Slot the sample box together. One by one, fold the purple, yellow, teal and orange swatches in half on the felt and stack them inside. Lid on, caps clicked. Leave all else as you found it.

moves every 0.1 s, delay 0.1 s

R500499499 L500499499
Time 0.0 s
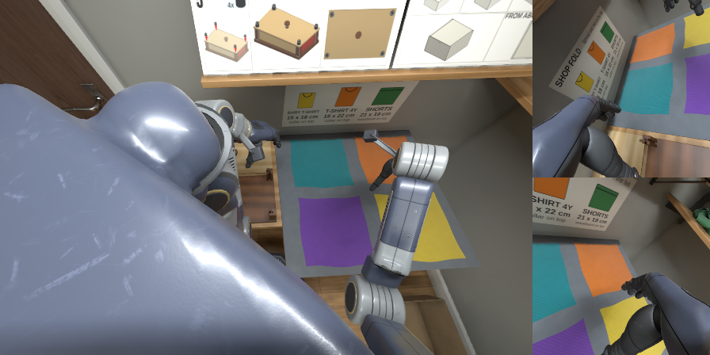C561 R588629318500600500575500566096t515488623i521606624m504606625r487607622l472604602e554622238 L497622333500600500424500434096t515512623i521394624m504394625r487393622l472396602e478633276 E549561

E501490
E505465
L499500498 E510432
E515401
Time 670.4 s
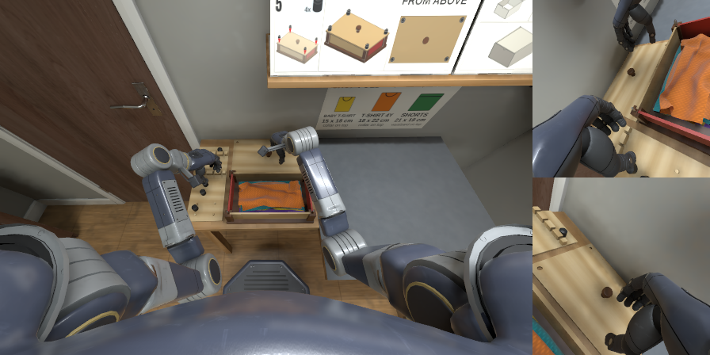C560 R510653361499600502469498595050t515514625i521579625m504580626r487580621l472581609e548630267 L450650336500600500441500419040t515480625i521426625m504426625r487425622l472423609e458632253 E500560

R491504516500499500500 L481503502500507500500
R492505516499499500500 L481503502500508500500
R492506516 L482502503500507500500
R493508515500500500500 L486502502500506500500
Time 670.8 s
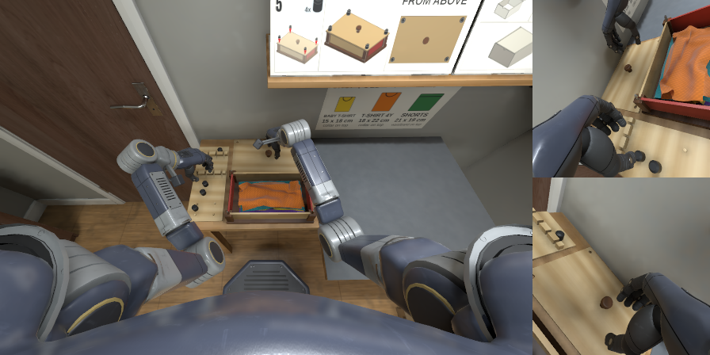C560 R506656368500600500468500595050t515514625i521579625m504580626r487580621l472581609e546627275 L441651338500600500432501427040t515480625i521426625m504426625r487425622l472423609e460630262 E500560

R493510514 L490501501500504500500
R494511512 L494500500500502501500
R495512511
R496514511500500500500
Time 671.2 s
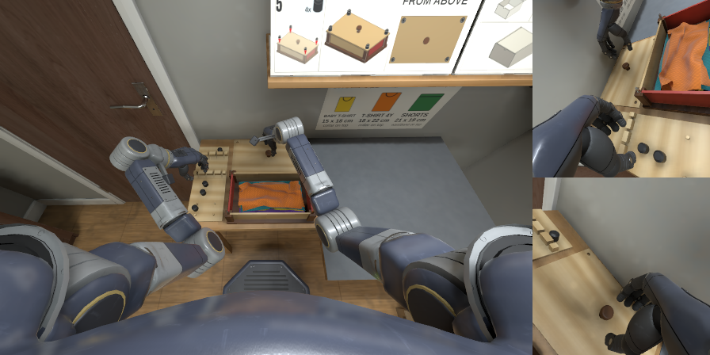C560 R503661375500600500468500595050t515514625i521579625m504580626r487580621l472581609e545624280 L437652338500600500428500430040t515480625i521426625m504426625r487425622l472423609e459629267 E500560

R496515510
R497512508
R498509505
hold
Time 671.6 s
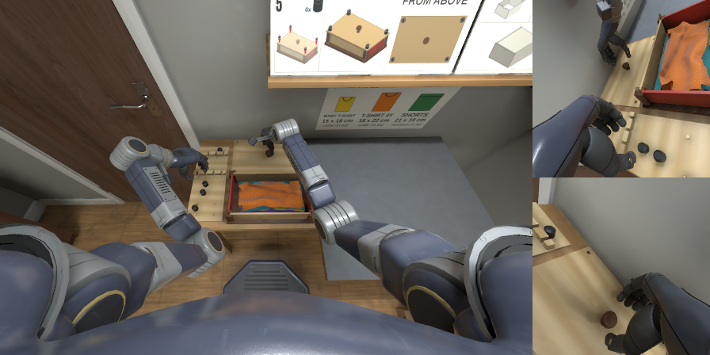C560 R501667379500600499468501595050t515514625i521579625m504580626r487580621l472581609e543621283 L437652338500600500428500430040t515480625i521426625m504426625r487425622l472423609e459629267 E500560

hold
hold
hold
R500501499t500501500i500499500m500499500
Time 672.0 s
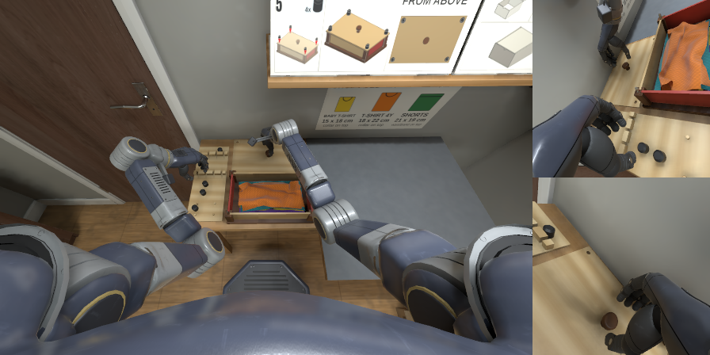C560 R501667379500600500468500595050t515514625i521579625m504580626r487580621l472581609e543621284 L437652338500600500428500430040t515480625i521426625m504426625r487425622l472423609e459629267 E500560

R500503499t501502500r500499500l500499500
R501505499
R501506499r500498500
R501506499t500506500i500497500m500498500
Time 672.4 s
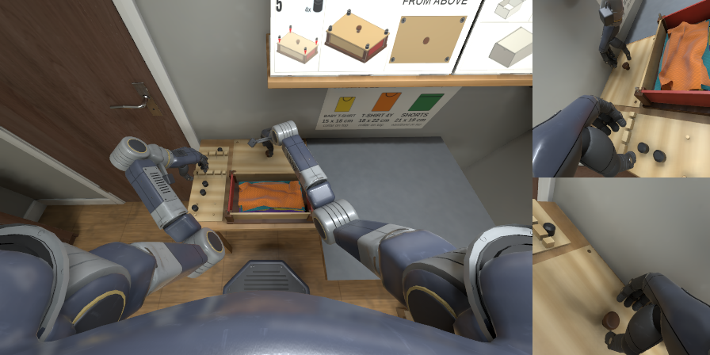C560 R501669379500600500468500595048t515515625i521579625m504579626r487579621l472581609e543621284 L437652338500600500428500430040t515480625i521426625m504426625r487425622l472423609e459629267 E500560

R501506499t500501500i499500500m500499500r500498500l500499500
R501506499t500505499i500497499m500498499
R501506499t500500499i500499500m500499500l501498500
R501506499501499500500t500499500m500498500r500499500
